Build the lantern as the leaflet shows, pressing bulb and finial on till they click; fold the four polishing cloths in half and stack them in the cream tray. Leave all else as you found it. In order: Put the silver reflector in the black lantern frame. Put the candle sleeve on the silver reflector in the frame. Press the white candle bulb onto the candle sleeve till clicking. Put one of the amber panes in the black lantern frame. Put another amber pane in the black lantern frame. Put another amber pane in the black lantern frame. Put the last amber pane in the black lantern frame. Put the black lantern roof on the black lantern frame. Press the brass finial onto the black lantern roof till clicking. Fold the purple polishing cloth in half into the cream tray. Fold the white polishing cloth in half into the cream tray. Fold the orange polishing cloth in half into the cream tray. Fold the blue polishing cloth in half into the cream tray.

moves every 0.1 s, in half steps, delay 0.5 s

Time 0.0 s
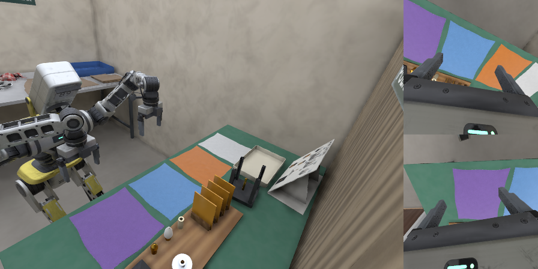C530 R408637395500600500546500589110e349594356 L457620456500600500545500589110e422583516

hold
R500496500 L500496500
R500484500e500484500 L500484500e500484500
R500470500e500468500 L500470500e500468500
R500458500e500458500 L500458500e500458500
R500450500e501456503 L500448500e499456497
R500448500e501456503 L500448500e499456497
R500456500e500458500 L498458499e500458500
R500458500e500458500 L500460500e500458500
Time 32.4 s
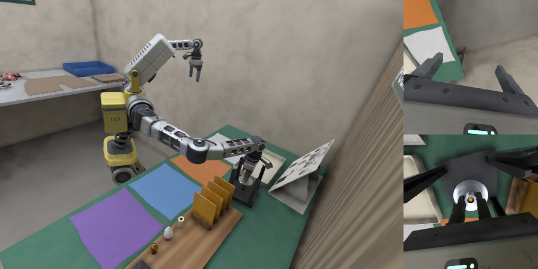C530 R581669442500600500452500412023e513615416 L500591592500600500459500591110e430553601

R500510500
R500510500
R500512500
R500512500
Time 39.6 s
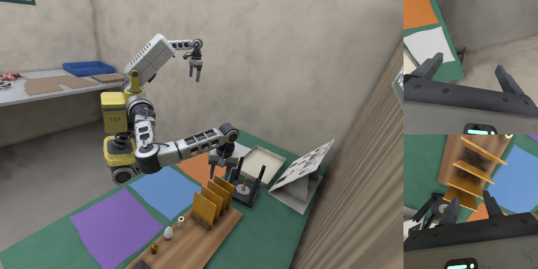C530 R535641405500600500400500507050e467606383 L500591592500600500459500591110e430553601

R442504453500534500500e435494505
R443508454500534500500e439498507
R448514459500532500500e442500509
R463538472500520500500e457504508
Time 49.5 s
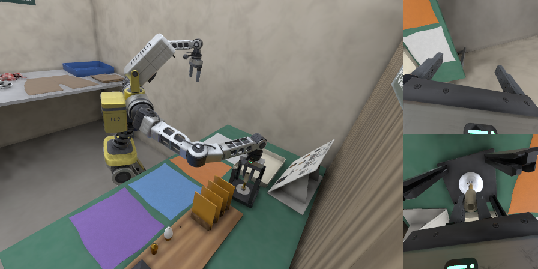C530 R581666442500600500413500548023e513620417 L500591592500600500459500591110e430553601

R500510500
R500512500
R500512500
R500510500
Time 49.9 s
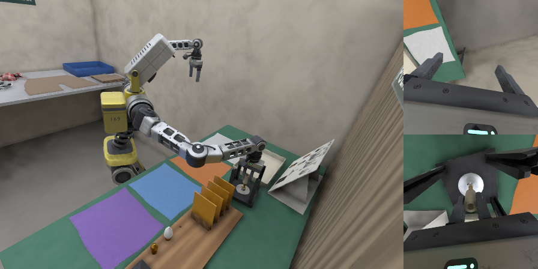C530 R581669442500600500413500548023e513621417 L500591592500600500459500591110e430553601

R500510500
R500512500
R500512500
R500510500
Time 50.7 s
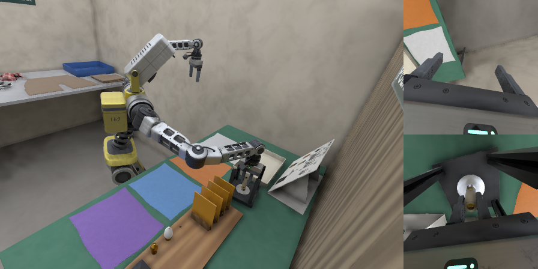C530 R581674442500600500412500548023e513622417 L500591592500600500459500591110e430553601

R500510500
R500510500
hold
hold
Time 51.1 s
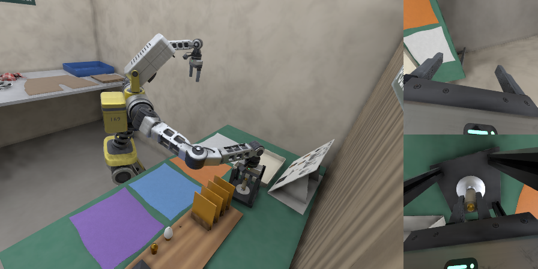C530 R580676442500600500412500548023e512623417 L500591592500600500459500591110e430553601

R500504500500500500538
R500502500
hold
R500496500
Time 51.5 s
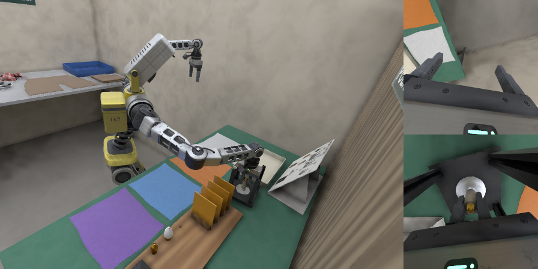C530 R580677442500600500413500548023e512623417 L499591592500600500459500591110e430553601

hold
hold
hold
hold
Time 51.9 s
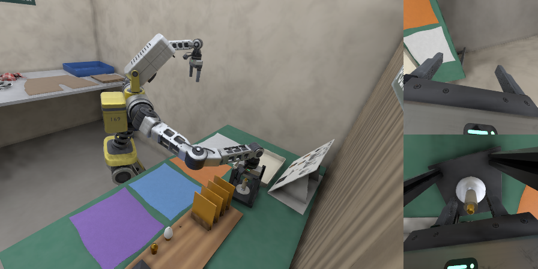C530 R580678442500600500413500548061e512624417 L500591592500600500459500591110e430553601

R500488500
R500476500
R500458500
R500448500
R500446500
R500448500
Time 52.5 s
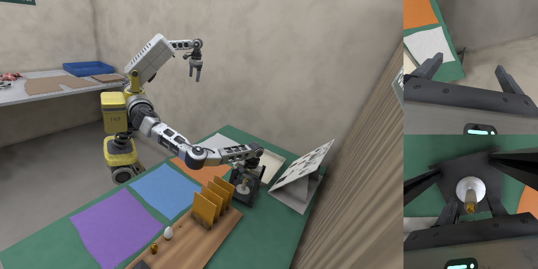C530 R580677442500600500413500548061e512623417 L500591592500600500459500591110e430553601

R502434501
R502418501
R498412499
R494418494
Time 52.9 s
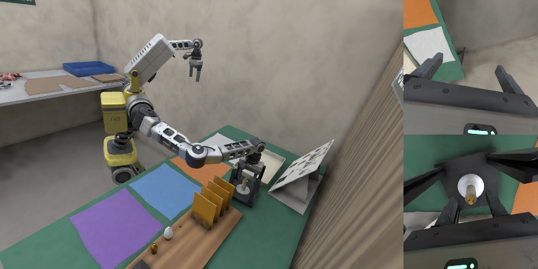C530 R580668442500600500413500548061e513620417 L500591592500600500459500591110e430553601

R478438483
R460462468
R444484452
R435498445
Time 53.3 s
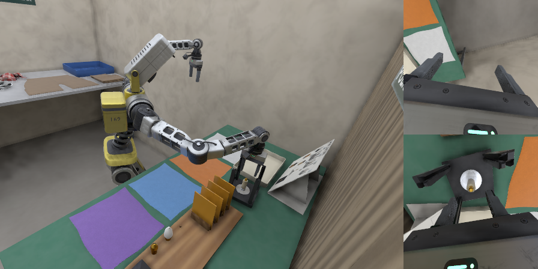C530 R581652442500600500413500549061e515614418 L500591592500600500459500591110e430553601

R430504442
R430504442
R431502440
R431502440
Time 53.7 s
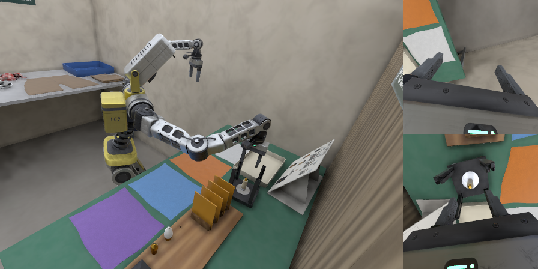C530 R574640437501600500412501548061e510611411 L500591592500600500459500591110e430553601

R430504442
R430504442
R430502442e414470465
R430502442e415476472
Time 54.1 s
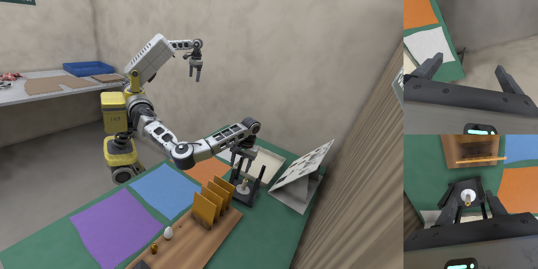C530 R559641424501600500413501549061e494609396 L500591592500600500459500591110e430553601

R430502442
R431504440
R431504440
R430502442
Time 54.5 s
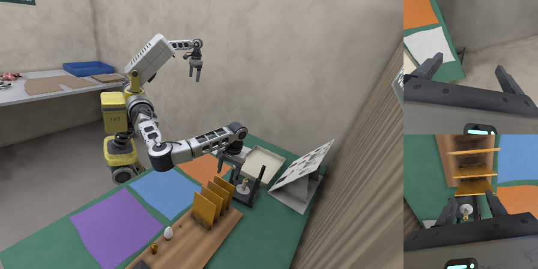C530 R543641411501600500413501548061e475603386 L500591592500600500458500591110e430553601

R430502442e421490501
R430502442e426500504
R430502442
R431504440
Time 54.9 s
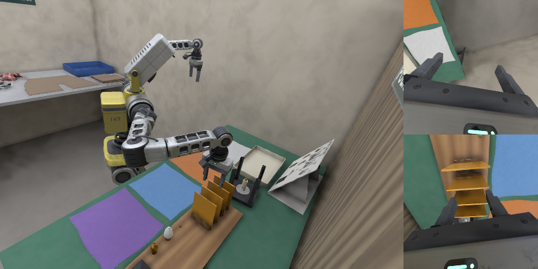C530 R528642398501600500413500549061e456597383 L500591592500600500459500591110e430553601

R433510444
R439518449499500502500
R454540460e463514509
R469560473e472526505
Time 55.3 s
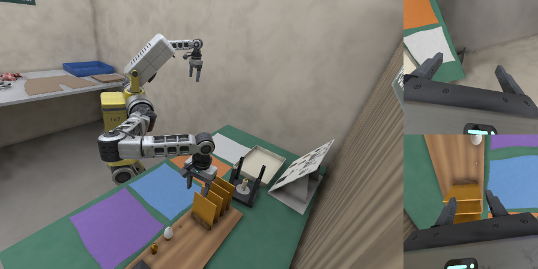C530 R512643385501600500413500548061e438596384 L500591592500600500458500591110e430553601

R480572482
R486572488
R491556492
R494536494
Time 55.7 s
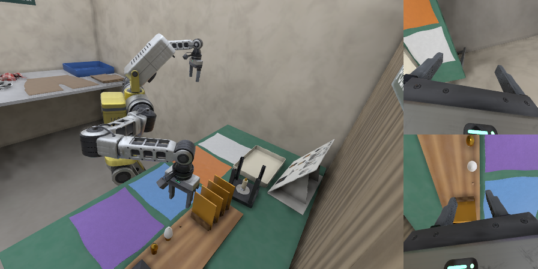C530 R498646373500600500412500548061e427597386 L500591592500600500459500591110e430553601

R498518496
hold
hold
hold
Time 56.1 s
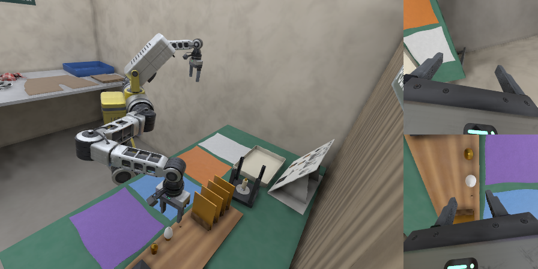C530 R494661370500600500412500548061e424601387 L500591592500600500459500591110e430553601

R500512500
R500526500
R500538500e504518498
R500548500
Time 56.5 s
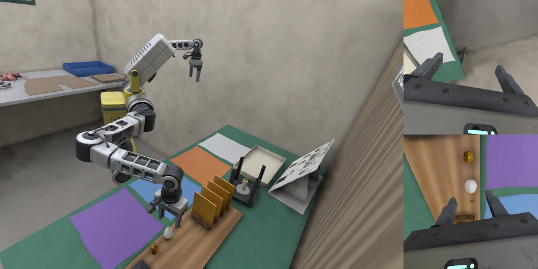C530 R494665369500600500412500548061e424601387 L500591592500600500459500591110e430553601

R500554500
R500554500
R500550500
R500546500
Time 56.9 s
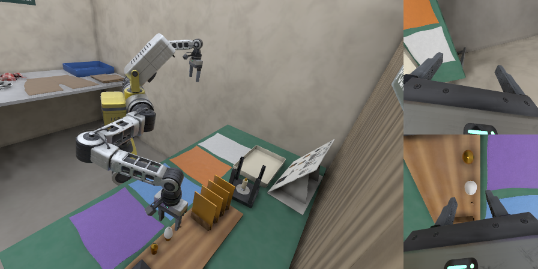C530 R494670369500600500412500548061e425603386 L500591592500600500458500591110e430553601

R500534500e504516498
R500522500
R500512500
hold
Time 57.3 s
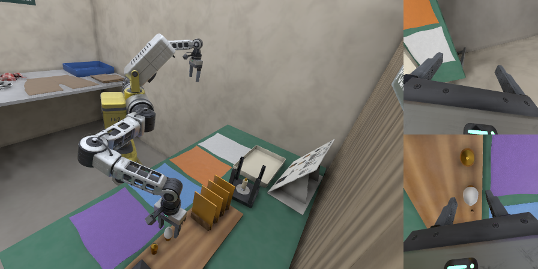C530 R494681369500600500412500548061e426606386 L500591592500600500459500591110e430553601

hold
hold
R498498499500500500460
R500500500500500500460
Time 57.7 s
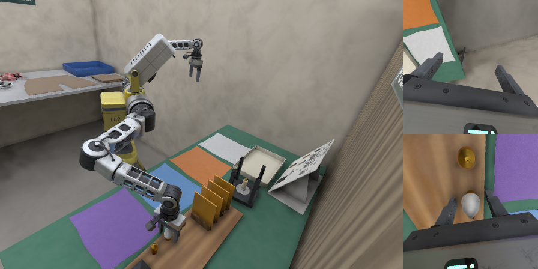C530 R494687369500600500412500548061e427608385 L500591592500600500459500591110e430553601

R500500500500500500460
R500500500500500500490
R500500500500500500490
R500500500500500500490
hold
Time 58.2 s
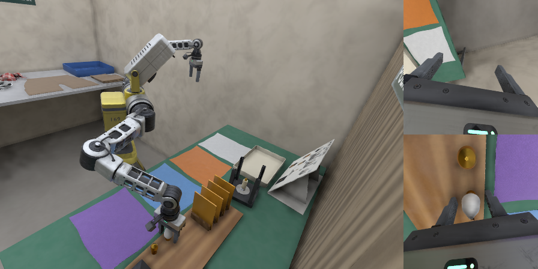C530 R494687369500600500412500548033e427608385 L500591592500600500459500591110e430553601

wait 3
R500492500
R500482500
R500470500
R499460502
R499454502
R500450500e491488504
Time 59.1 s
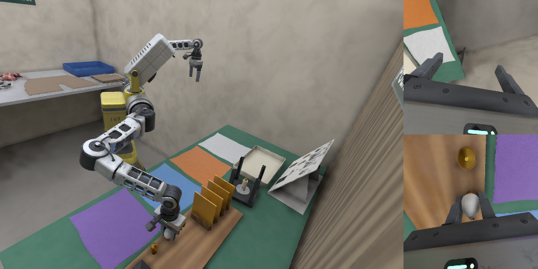C530 R494687369500600500412500548033e427608385 L500591592500600500459500591110e430553601

R502434501e491488504
R505416503e494482503
R514412512e502476501
R525418521e515476497
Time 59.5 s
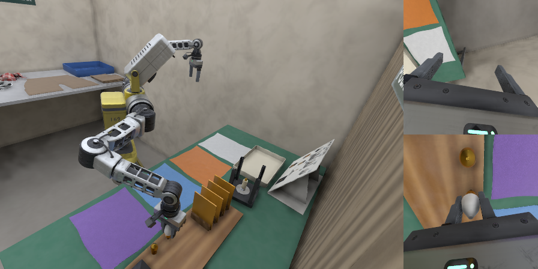C530 R494679370500600500412500548033e426605386 L500591592500600500459500591110e430553601

R536424530e529478493
R543426538e540482490
R547432543e545488489
R550442545
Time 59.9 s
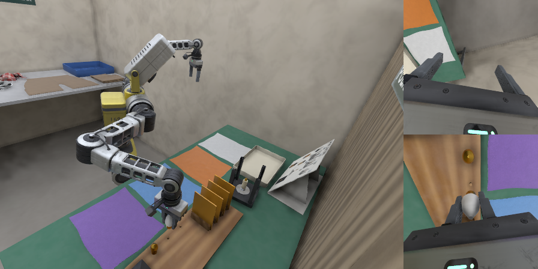C530 R494663370500600500412500548033e425601387 L500590592500600500459500591110e430553601

R557460549
R566478554
R571492557
R572500559e581512495
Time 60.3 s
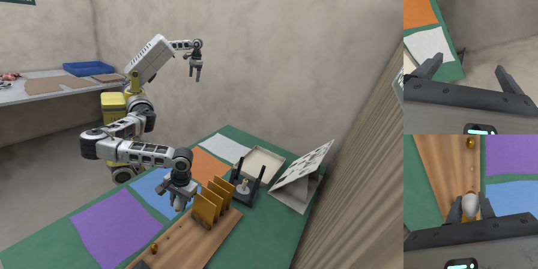C530 R502646377500600500412500548033e432597385 L500591592500600500459500591110e430553601

R573502562e583520499
R574500560
R572500559
R573500562
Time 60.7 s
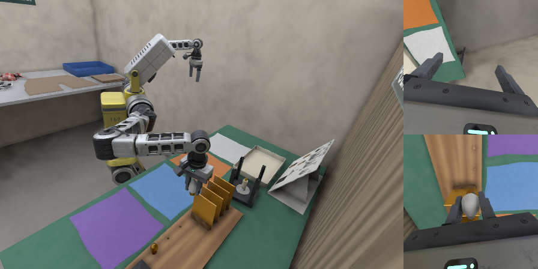C530 R516639388500600500412500548033e447595383 L500591592500600500459500591110e430553601

R573502562
R574502560
R574500560
R574500560
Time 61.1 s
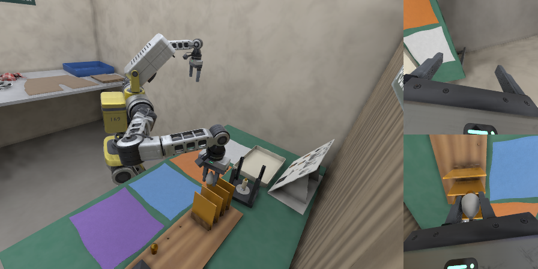C530 R532639401500600500413500548033e466599384 L500591592500600500459500591110e430553601

R571500561
R571500561
R574500560e573512569
R574502560e566494570
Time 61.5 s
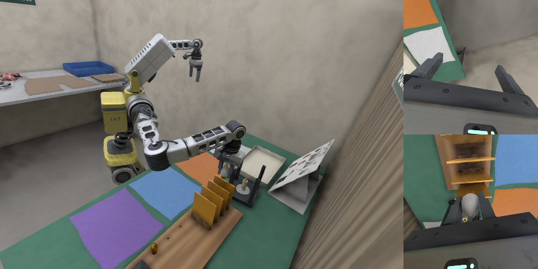C530 R548639415499600500413500548033e487607391 L500591592500600500459500591110e430553601

R570504558e557486569
R563512552e547488563
R546536537e526502543
R528560520e510520519
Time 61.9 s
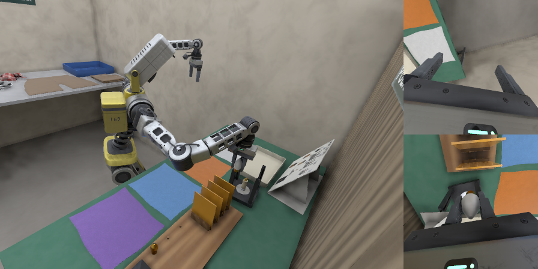C530 R564639428499600500412499548033e505612405 L500591592500600500459500591110e430553601

R512576507
R503578502
R500560500
R498538499
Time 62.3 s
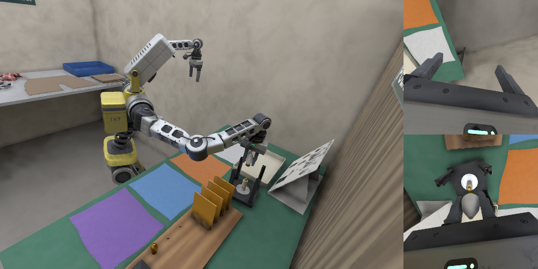C530 R578641440499600500412500548033e515611419 L500591592500600500458500591110e430553601

R498518499
hold
R500500500
hold
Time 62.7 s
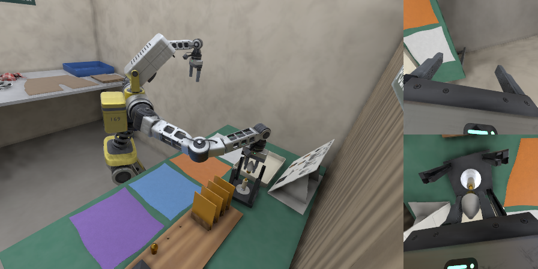C530 R581657442500600500412500548033e514617418 L500591592500600500459500591110e430553601

hold
R500502500
R500504500
R500506500
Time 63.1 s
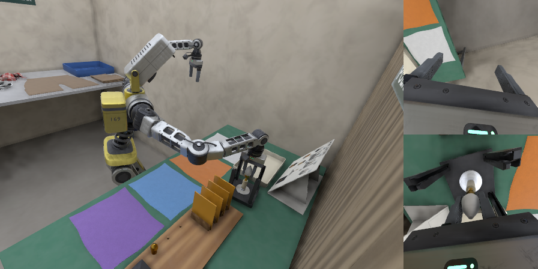C530 R581660442500600500412500548033e514617418 L500591592500600500459500591110e430553601

R500506500
R500506500
R500506500
R500506500
R500506500
R500506500
